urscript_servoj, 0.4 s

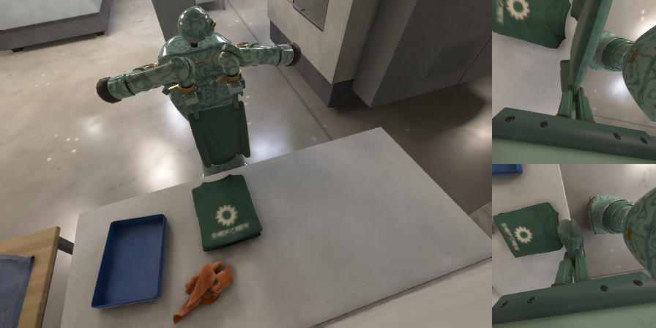R joints 120 28 -86 107 -106 121 130, 385 -83 1216, 1 1 -100, -100 -1 -1, 7. L joints 114 29 -79 107 159 -130 40, 387 92 1218, 0 -1 -100, -100 -1 0, 8. Torso joints 368. Base. Camera 1192 -72 1853, -60 13 -79, 30 95 -7
servoj([2.1003, 0.4811, -1.5017, 1.8645, -1.8466, 2.1037, 2.2693]) # right
rq_move(239) # right
servoj([1.9974, 0.5018, -1.3740, 1.8719, 2.7752, -2.2617, 0.6989]) # left
rq_move(237) # left
set_torso([0.368])
set_base([0.000, 0.000, 0.0000])

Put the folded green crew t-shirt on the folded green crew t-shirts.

servoj([2.1009, 0.4773, -1.5024, 1.8609, -1.8470, 2.1046, 2.2705]) # right
rq_move(241) # right
servoj([1.9956, 0.5044, -1.3732, 1.8723, 2.7748, -2.2626, 0.6961]) # left
rq_move(238) # left
set_base([-0.019, -0.043, -0.0183])
